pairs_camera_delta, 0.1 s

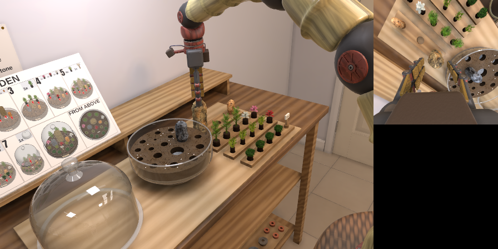R 40 -100 1082, 9 86 50, 1 50 -86, 66. Camera 644, -9 -86 -51

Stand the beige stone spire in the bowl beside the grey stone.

position x=+2 y=+19 z=+12
